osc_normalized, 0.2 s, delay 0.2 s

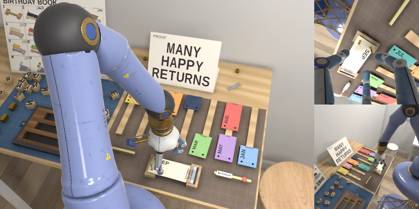R 378 1 60, 1 0 -100, 100 3 1, 63, tips 0 -54 146, 27 16 147, -28 16 146. Base. Camera -57 -171 896, 58 24 -78, 30 -95 -7

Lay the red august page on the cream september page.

[0.180, -0.126, 0.001, 0.000, 0.005, 0.335, 0.12, 0.000, 0.000, 0.000, 0.000, 0.000, 0.000, 0.000, 0.000, 0.000, 0.000, 0.000, 0.000]
